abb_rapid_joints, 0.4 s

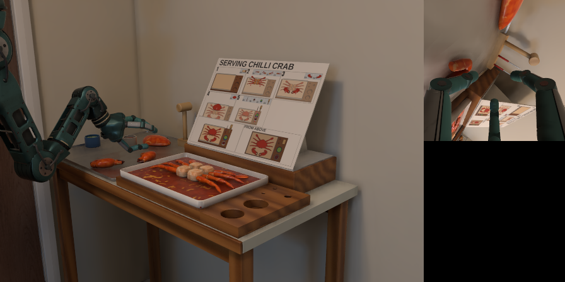R joints -12 13 122 -17 -107 26, 574 -8 89, 88 -36 -32, 29 -15 95, 68, tips 0 -42 152, 37 21 153, -36 21 153. Torso joints 611. Base. Camera -384 -1147 434, 72 64 -25, 66 -75 -2
MoveAbsJ [-11.6,12.7,122.4,-16.8,-107.1,25.8], vmax, fine, tool0;
g_MoveTo 67.9;
Set_thumb [0.0,-42.1,152.4];
Set_index [36.8,21.3,152.9];
Set_middle [-36.4,21.0,152.6];
Set_torso [610.8];
Set_base [0.0,0.0,0.0];

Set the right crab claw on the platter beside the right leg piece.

MoveAbsJ [-2.1,10.4,126.7,-8.2,-106.2,-5.2], vmax, fine, tool0;
g_MoveTo 68.0;
Set_thumb [0.0,-42.3,152.4];
Set_index [37.0,21.6,152.9];
Set_middle [-36.8,21.1,152.6];
Set_base [-0.2,0.0,0.0];
